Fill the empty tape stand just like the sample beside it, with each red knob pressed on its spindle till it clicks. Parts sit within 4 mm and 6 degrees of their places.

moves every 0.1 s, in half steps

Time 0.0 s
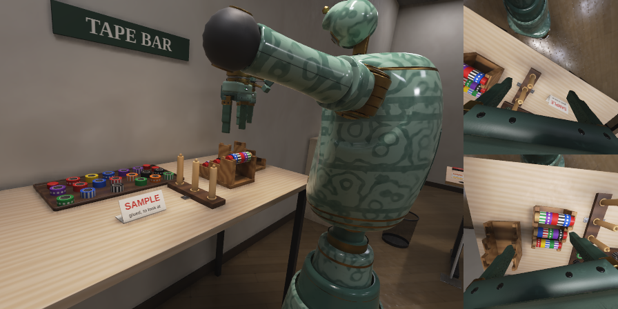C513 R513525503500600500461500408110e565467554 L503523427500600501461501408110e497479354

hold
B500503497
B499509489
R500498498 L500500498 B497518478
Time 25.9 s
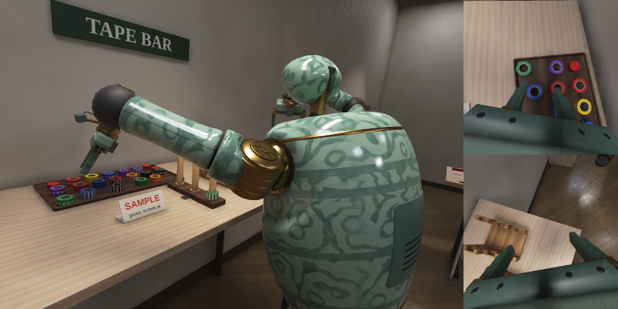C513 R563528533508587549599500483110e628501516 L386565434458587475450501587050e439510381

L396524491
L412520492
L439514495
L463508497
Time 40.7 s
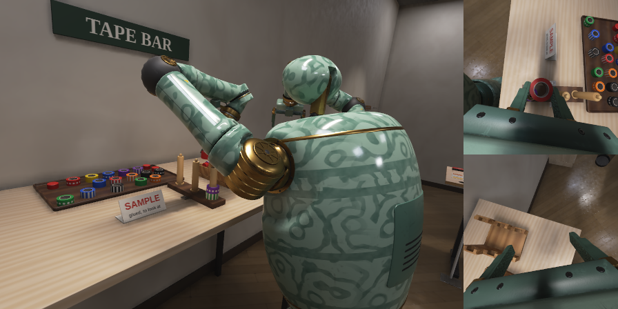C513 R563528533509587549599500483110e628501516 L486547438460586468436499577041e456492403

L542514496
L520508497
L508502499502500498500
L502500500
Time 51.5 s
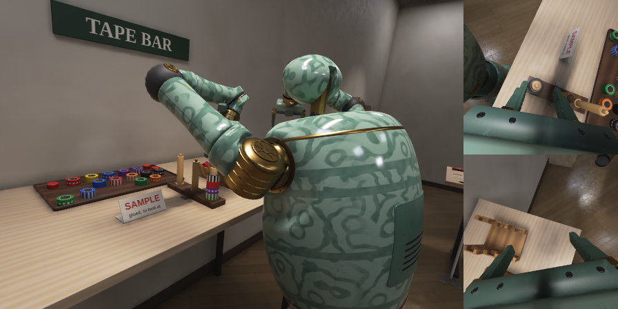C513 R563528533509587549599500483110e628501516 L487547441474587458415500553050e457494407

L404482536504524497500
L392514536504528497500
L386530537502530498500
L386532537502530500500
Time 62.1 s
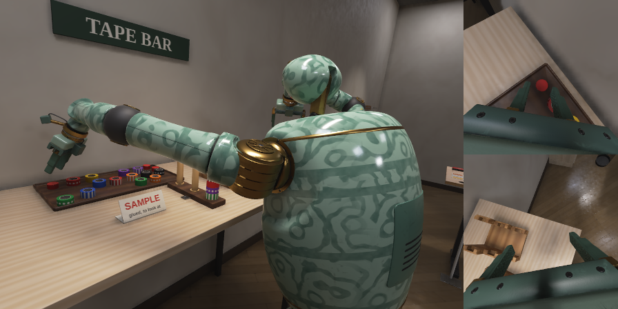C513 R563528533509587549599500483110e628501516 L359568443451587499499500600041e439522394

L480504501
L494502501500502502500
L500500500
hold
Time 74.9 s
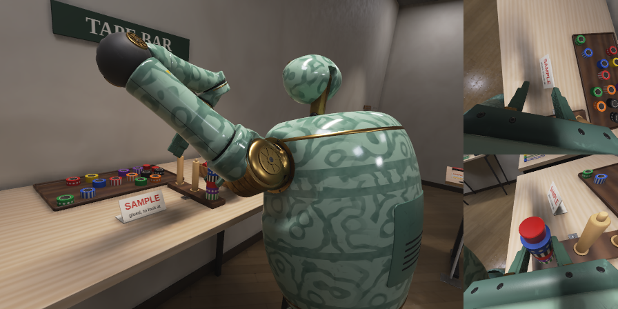C513 R487568436447557437424500565041e571557515 L462541414456587475450500587046e450488365

hold
hold
R502498498500500500492
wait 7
R502482500
R502462500
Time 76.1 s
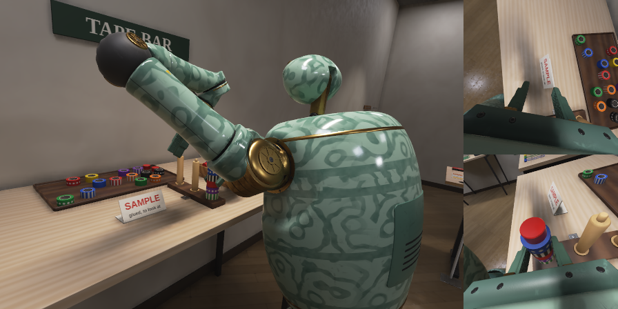C513 R487567436447557437424500565041e570557515 L462541414456587475450500587046e450488365

R501432504500502498500
R498412516495508493500
R493418550484528476500
R488442583472548460500
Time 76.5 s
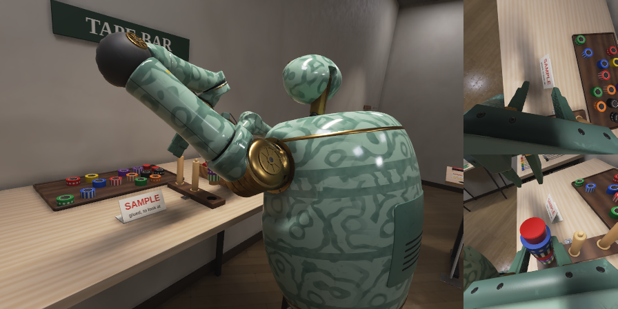C513 R487551441446559440430510571041e569547517 L462541414456587475450500587046e450488365

R486470601465562451500
R485488609461568451500
R485494609461570453500
R486496611459570453500
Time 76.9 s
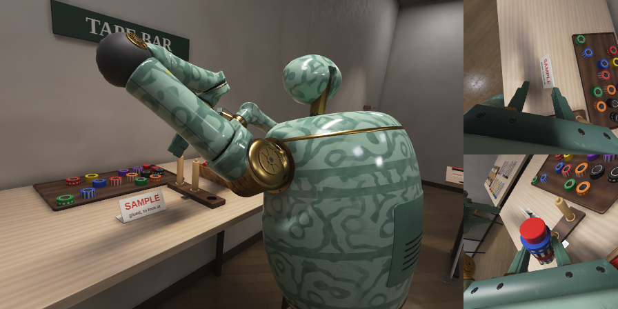C513 R483547464442563449480550584041e575544520 L462541414456587475450500587046e450488365

R484496611458570458500
R484496611458572460500
R485496609456574464500
R485494609455574466500
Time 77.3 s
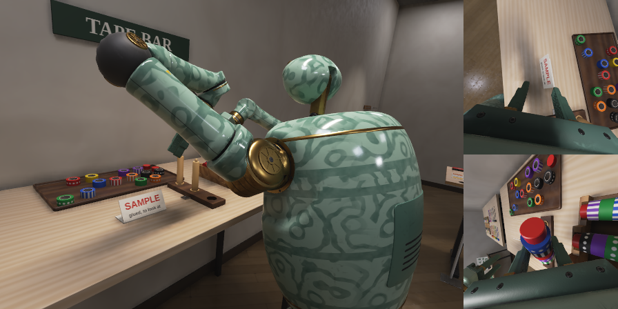C513 R480546488437567460539571558041e579541522 L462541414456587475450500587046e450488365

R486494611455574468500
R486494611453574470500
R485494609452576475500
R485494607452576479500
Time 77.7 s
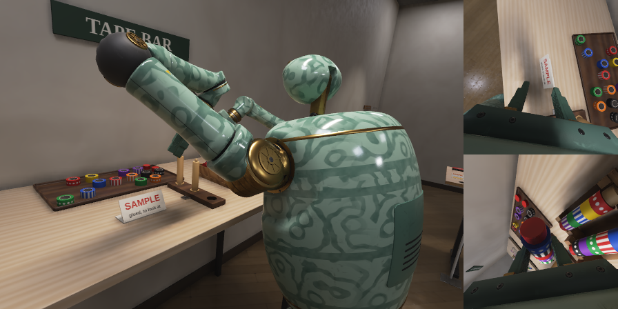C513 R477545512434569471572569500041e579539522 L462541414456587475450500587046e450488365

R486494597457568484500
R488494583466556487500
R492496558475540492500
R495498533485526496500
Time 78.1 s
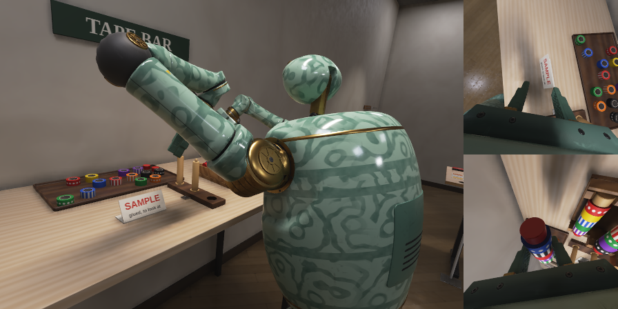C513 R474545529431570480569555453041e576536521 L462541414456587475450500587046e450488365

R498498514494512499500
hold
hold
hold
hold
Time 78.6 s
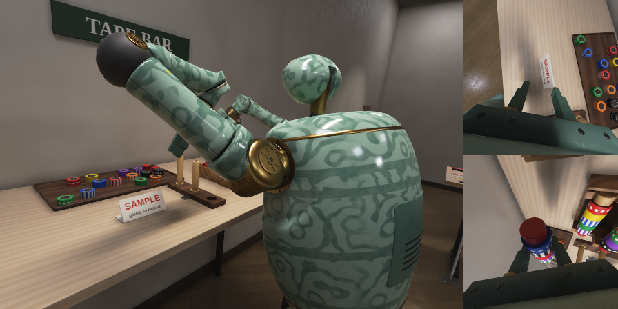C513 R474545531430569482567553447041e576536521 L462541414456587475450500587046e450488365

B500499500
B501492500
B503479500
B506465500
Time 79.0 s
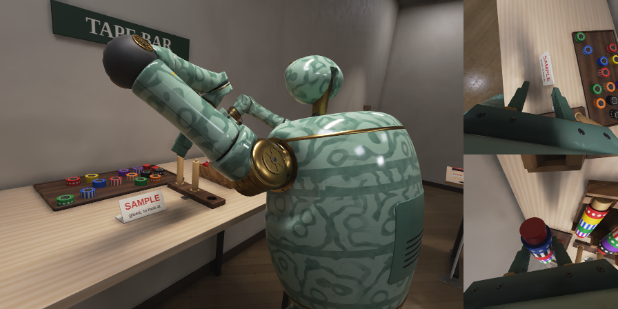C513 R477544535431570482567553448041e579536524 L466541418457587476450500587046e453488368

R507498505 B508453499
B509445499
B509441500
B509442500
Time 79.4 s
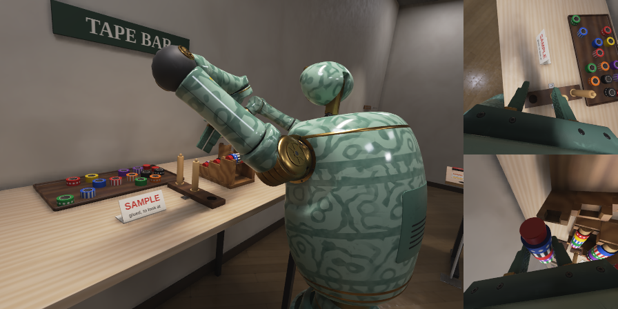C513 R492544551430569482567553448041e594536541 L480541434456587475451500587046e468488385

B509447500
B508456500
B505468500
B502482500
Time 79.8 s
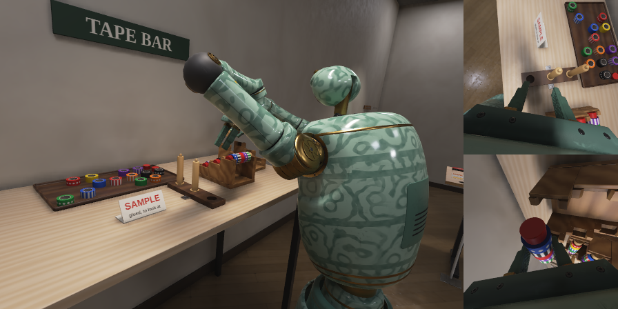C513 R505545567430569482567553447041e606536556 L494541450456586475451500587046e481488400

hold
hold
hold
hold
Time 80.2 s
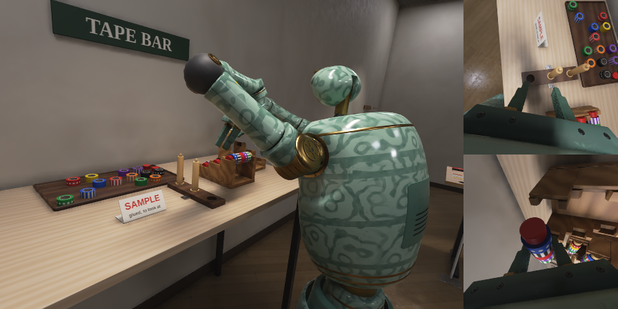C513 R505545567430570482567553448041e607536557 L494541450456587475451500587046e482488401

hold
hold
hold
R498512498
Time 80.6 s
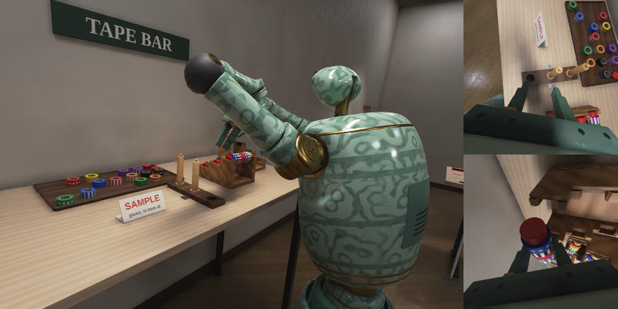C513 R505545567430569482567553448041e607536557 L494541450456587475451500587046e482488401

R495528497498498502500
R493540495
R493544497498498502500
R495540497
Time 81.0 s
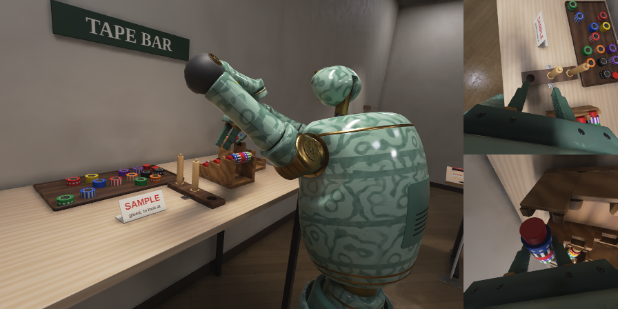C513 R504554567430568480567553448041e608541557 L494541450456587475451500587046e482488401

R498536498498498500500
R500530500
R502524500500500500500
R502512498
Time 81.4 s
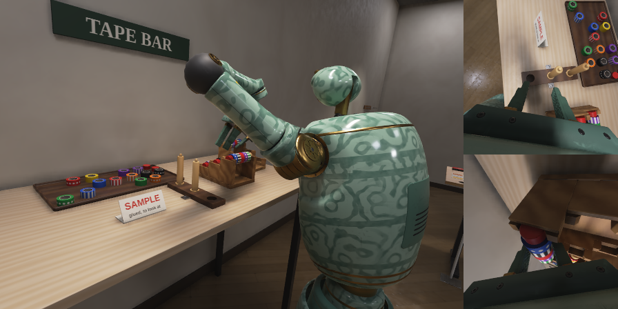C513 R503560567430568479567553448041e608545556 L494541450456587475451500587046e482488401

R502502498
hold
hold
R502500500500500500511
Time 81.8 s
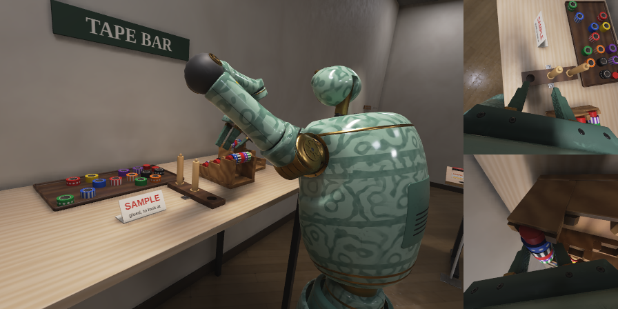C513 R503560566430568479567553448041e608545556 L494541450456587475451500587046e482488401

hold
R500498500
hold
R502496500
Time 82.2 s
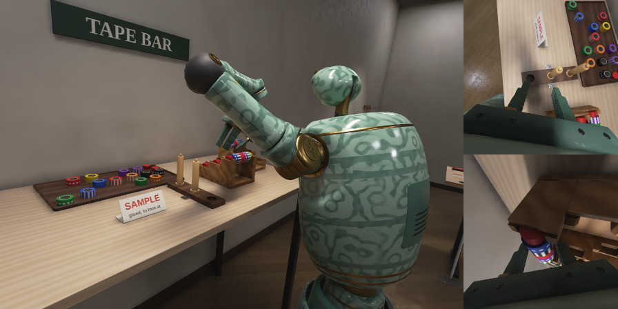C513 R503560567430568479567553448052e608545556 L494541450456587475451500587046e482488401

R510490503
R521478505
R536460509
R544444510
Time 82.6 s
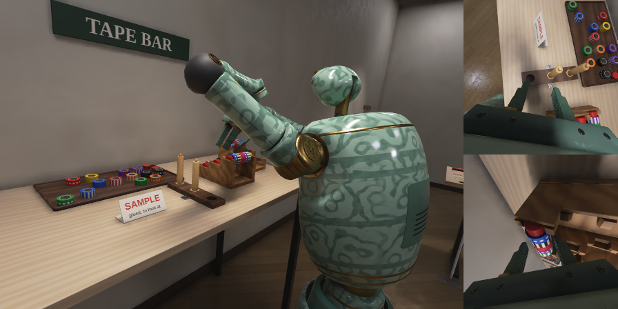C513 R509554568430568480567553448052e611544558 L494541450456587475451500587046e482488401

R538434509
R525434506
R515448504
R508468503
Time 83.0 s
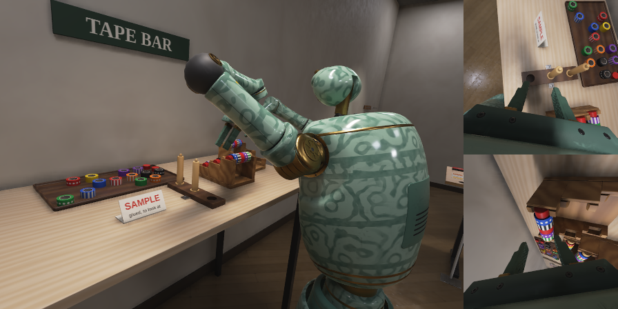C513 R514542570430568479567553448052e615537559 L494541450456587475451500587046e482488401

R504484499
hold
hold
hold
B500501500
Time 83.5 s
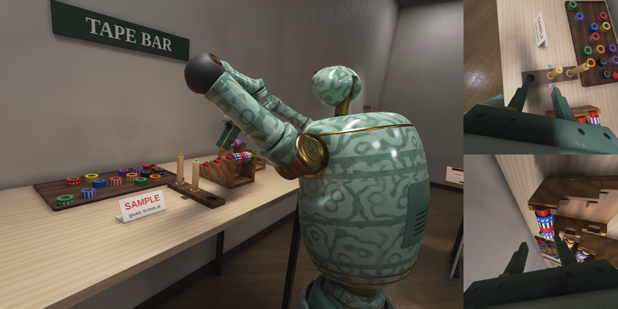C513 R514541569430568479567553448052e615535559 L494541450456587475451500587046e482488401

B499506500
B497517500
B495530499
B494540499
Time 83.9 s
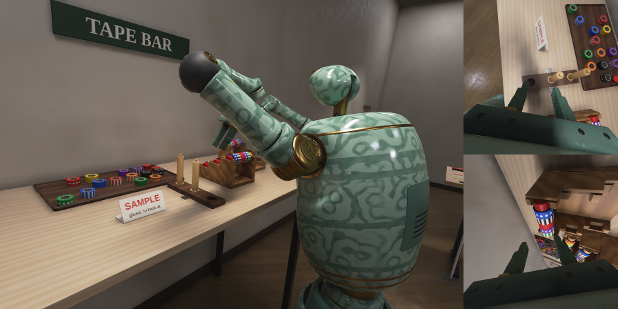C513 R510541565430568479567553448052e610535554 L490541445456586475451500587046e477488396

R497498496 B493548500
B492552500
B492553499
B492551499
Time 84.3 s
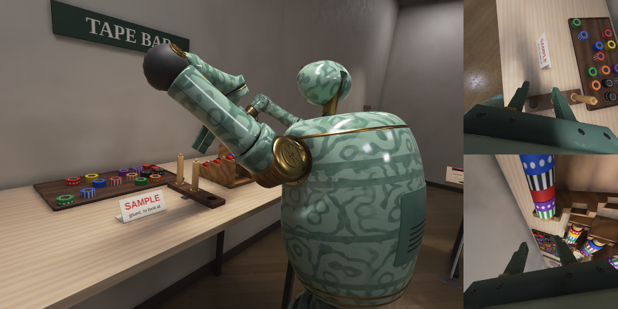C513 R495541548430568479567553448052e596535538 L475541429456587475451500587046e463488380

B493546500
B494538500
B495527500
B497515500
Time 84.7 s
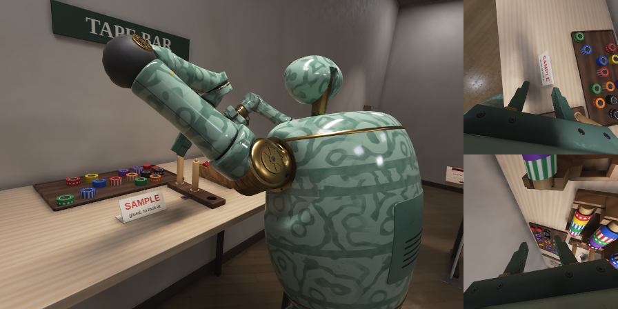C513 R484541536430568480567553448052e585535525 L463541416457587476451500587046e451488367

hold
hold
hold
hold
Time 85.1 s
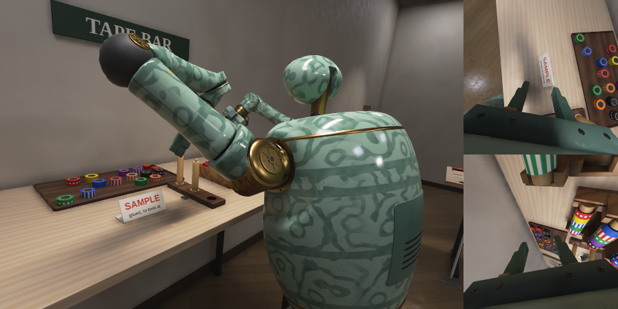C513 R484541535430568479567553448052e584535524 L463541416456587475451500587046e451488366

hold
L489504506500500500504
L472510514
L447520526
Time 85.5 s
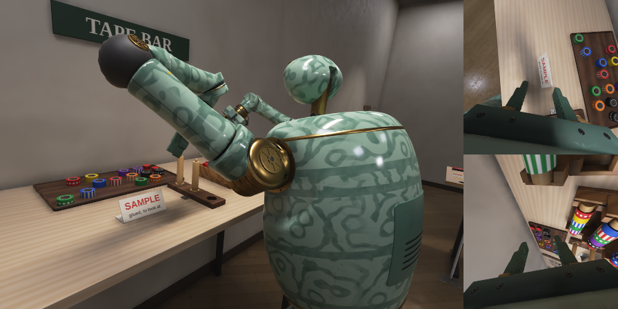C513 R484541535430568479567553448052e584535524 L460542417456587475451500587050e450489366

L426528537
L411534545e477534522
L406536548e476538528
L402538548500500502500e478536529
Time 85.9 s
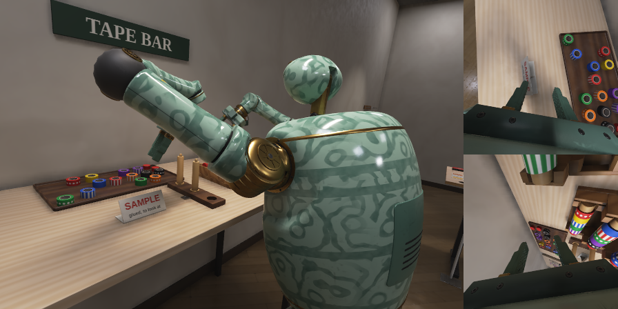C513 R484541535430568479567553448052e584535524 L443549426457587475451501587050e446495371

L402538550e483530535
L402536550
L402536548
L402538548
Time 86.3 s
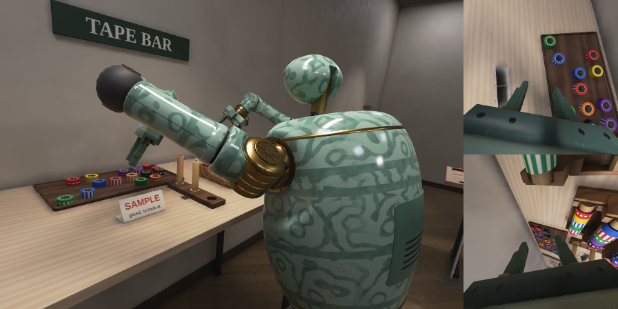C513 R484541535430568480567553448052e584535524 L422557437457587475450501587050e443502379

L402536550
L404536550500502502500
L406534550
L415532544
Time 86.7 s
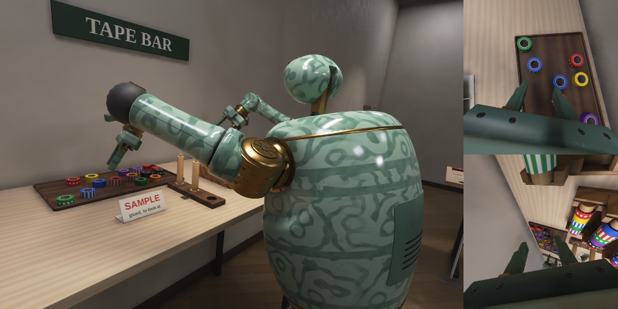C513 R484541535430568480567553448052e584535524 L401564448457587475450501587050e442510392

L430526536
L451516525
L470508516
L487502508
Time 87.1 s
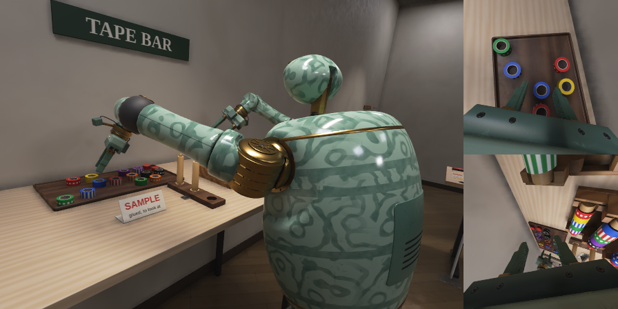C513 R483541535430568479567553448052e584535524 L390569454457587475451500587050e443516402

L498500502500500502500
L502498500
hold
hold
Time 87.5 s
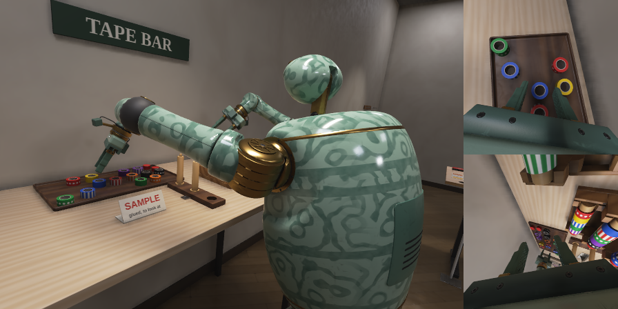C513 R484541535430568479567553448052e584535524 L390569455457587475451500587050e443516402

L500512500
L500528502
L501546504
L501556504
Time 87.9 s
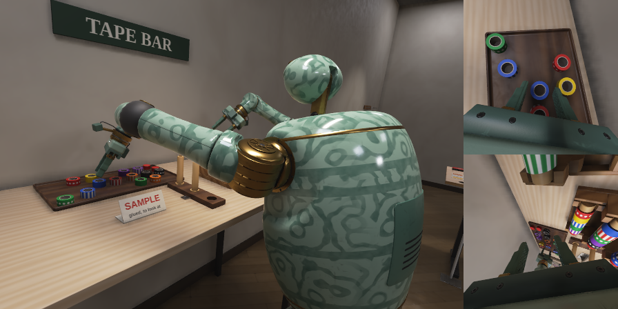C513 R484541535430568479567553448052e584535524 L389575455457587475451500587050e443519403

L500548502
L500530500
L502514500
L502504500500500500487
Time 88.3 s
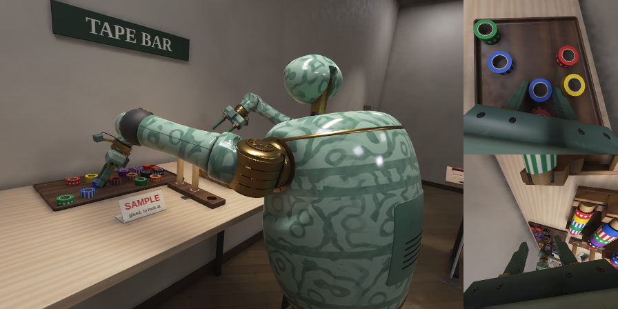C513 R483541535430568479567553448052e584535524 L389582456456587475451500587050e442523404

hold
hold
L502496498
hold
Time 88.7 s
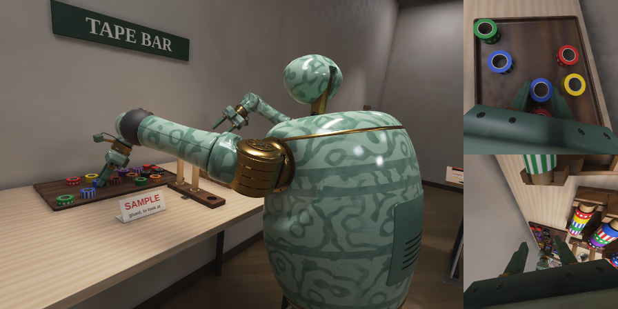C513 R483541535430568479567553448052e584535524 L389582456457587475451500587041e442523404

hold
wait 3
L500482500
L506460499
L530438498
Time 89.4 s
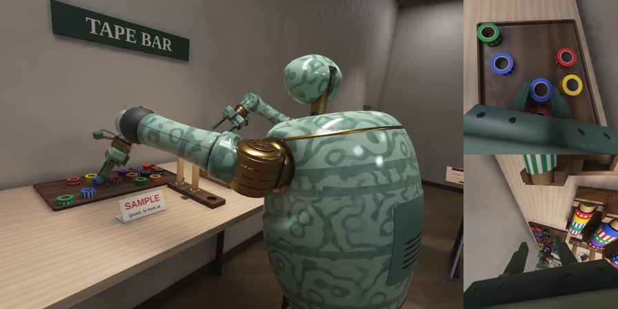C513 R483541535430568479567553448052e584535524 L390579456457587475451500587041e443521403

L560428497
L590432495
L610442494
L618448493
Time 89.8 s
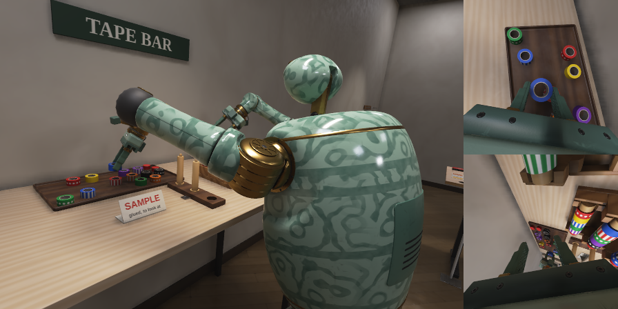C513 R484541535430568479567553448052e584535524 L407565455456586476451500587041e443509397

L619450495502498498500
L620450495
L620450495
L620450495
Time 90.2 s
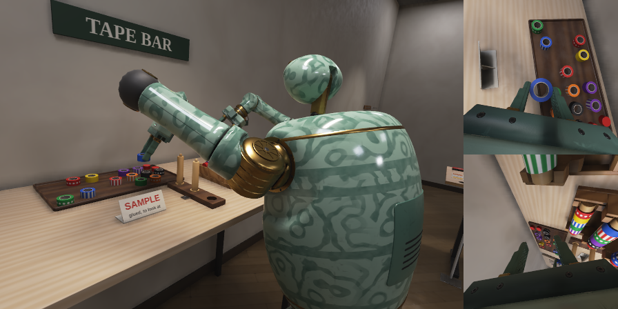C513 R483541535430568479567553448052e584535524 L432555453456586476451499587041e447500395

L620452495
L622456495
L622466495500500498500
L614486494
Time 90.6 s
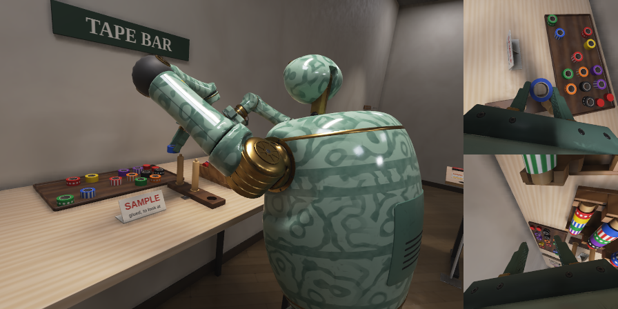C513 R484541535430568479567553448052e584535524 L457546452456586476451499587041e453492399

L598506494
L570514496
L544514498
L522508499
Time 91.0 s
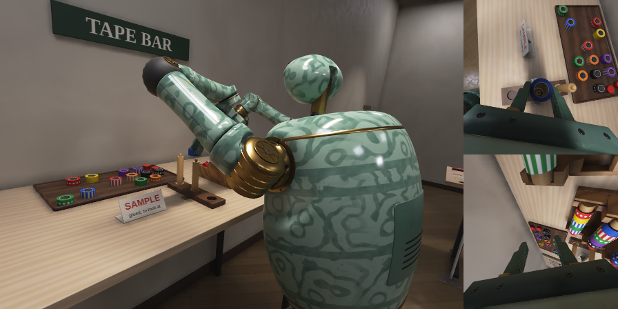C513 R484541535430568479567553448052e584535524 L472548451456586475451500587041e456492405

hold
hold
hold
hold
L501514504
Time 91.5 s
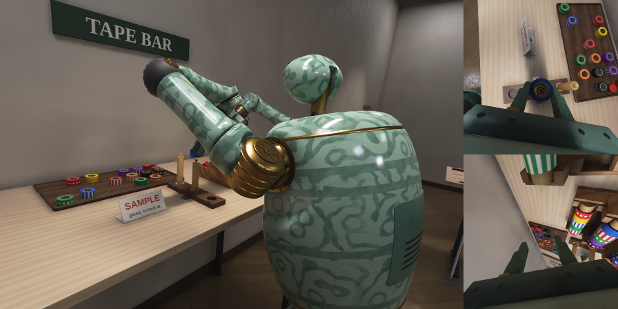C513 R484541535430568479567553448052e584535524 L473548451456587475451500587041e456492405

L501528506
L503536506
L502540502
L502560498
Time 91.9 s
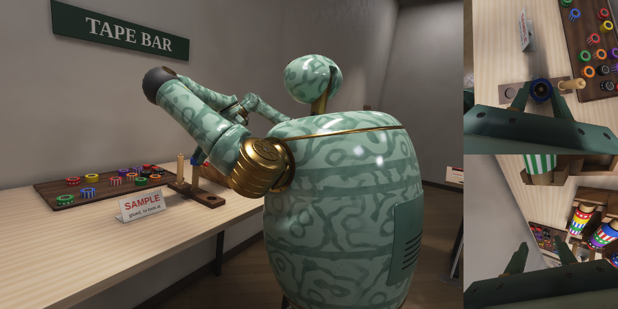C513 R484541535430568479567553448052e584535524 L473557452456586475451500587041e455497408

L502580498
L502588498
L502584500
L502562498
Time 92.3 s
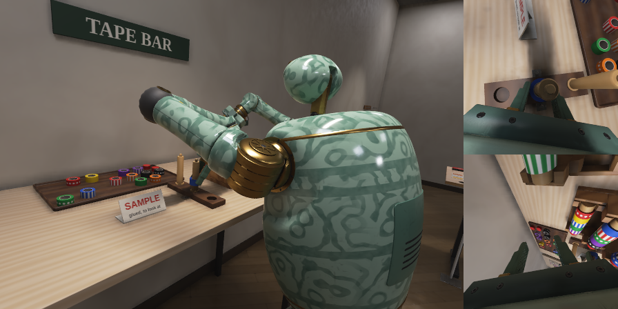C513 R484541535430568479567553448052e584535524 L473575452456586475450500587041e451509413

L502536498
L500516498
L500506500500500500510
hold
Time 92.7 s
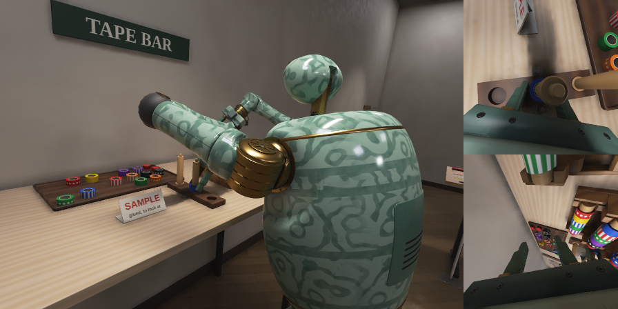C513 R484541535430568479567553448052e584535524 L473579452456587475451500587051e450513414

hold
hold
L502482500
L504462501
L508432503
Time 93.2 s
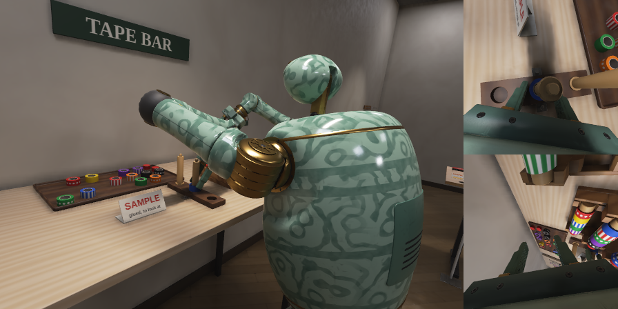C513 R483541535430568479567553448052e584535524 L473576453456587475451500587051e451510413

L511404505
L505386507
L491386509
L457404510
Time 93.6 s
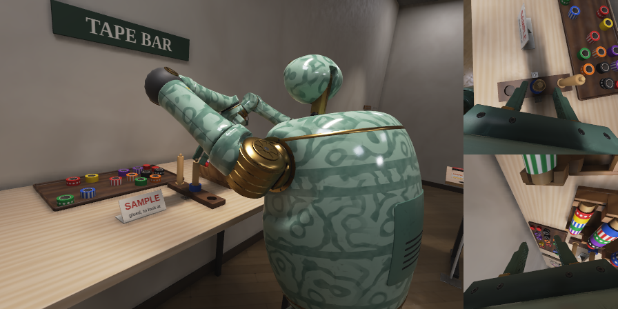C513 R484541535430568479567553448052e584535524 L475556454456587475451500587051e456495409

L423430511
L396466511
L384498511
L380516511
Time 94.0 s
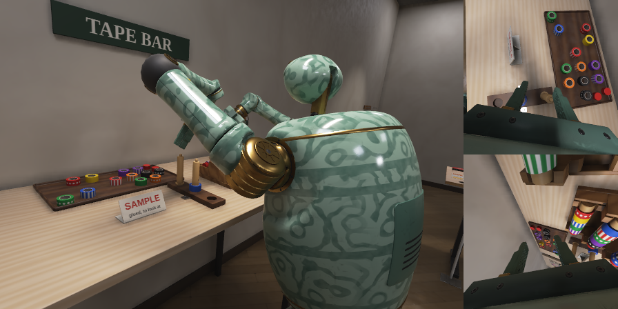C513 R484541535430568479567553448052e584535524 L455544457457587475451501587051e455491402

L378522509
L380522509
L380522509
L380524509
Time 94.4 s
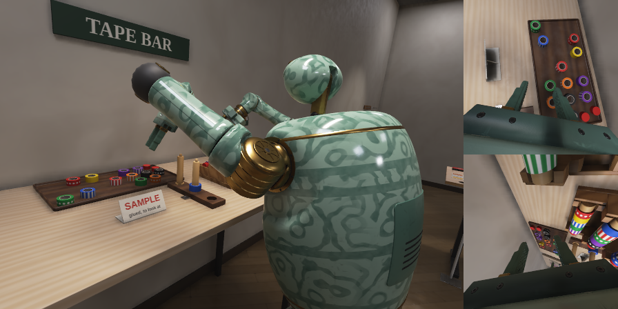C513 R484541535430568479567553448052e584535524 L429548460458587475450500587051e451497401

L380526509
L386536508
L398548509
L428566504499500504500
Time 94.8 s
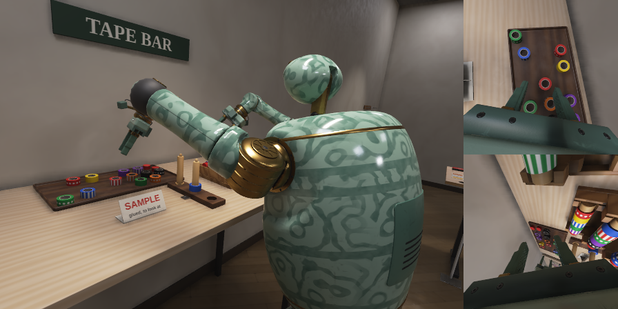C513 R484541535430568480567553448052e584535524 L405556462458587476450500587051e449506406

L460576502
L486562502500502502500
L498540500
L502518498
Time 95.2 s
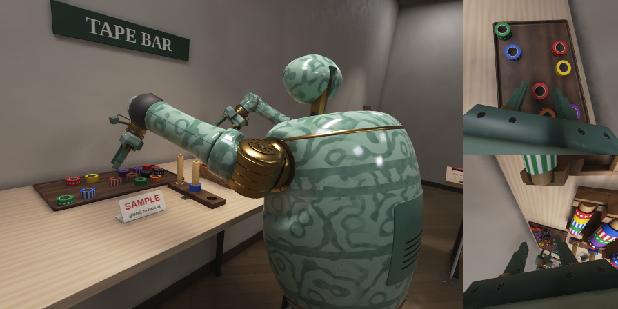C513 R483541535430568479567553448052e584535524 L400568463457587475451500587051e446514408

hold
hold
L502500500
hold
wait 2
